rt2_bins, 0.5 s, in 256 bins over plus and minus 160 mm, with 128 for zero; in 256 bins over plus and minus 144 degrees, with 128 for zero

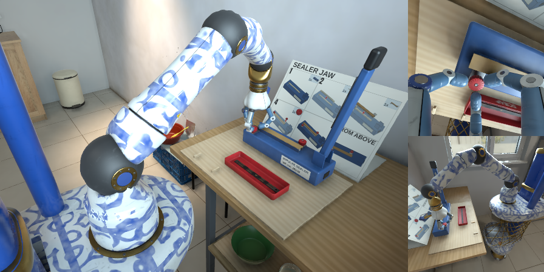R 608 150 846, -1 0 -100, -15 -99 0, 28, tips 0 -22 132, 19 11 132, -19 11 132. Base. Camera -44 -425 1355, 50 68 -54, 80 -60 -1

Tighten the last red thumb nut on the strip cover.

0 128 129 128 128 128 181 204 128 128 128 128 128 128 128 128 128 128 128 128
